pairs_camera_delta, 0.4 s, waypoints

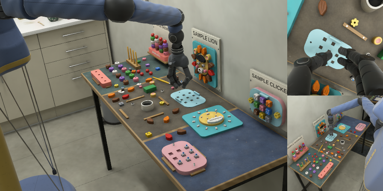R 193 -59 1951, 13 88 45, -79 -19 58, 14, tips 0 -19 176, 15 17 178, -15 17 178. Base. Camera 1735, -11 -89 -45

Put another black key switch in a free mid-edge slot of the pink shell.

position x=+15 y=-72 z=+149 rotation rx=+2.6 ry=+4.9 rz=-2.3 grip=+1 thumb thumb_x=+0 thumb_y=+0 thumb_z=+0 index index_x=+0 index_y=+0 index_z=+0 middle middle_x=+0 middle_y=+0 middle_z=+0 | base forward=+0 left=+0 turn_left=+0.0
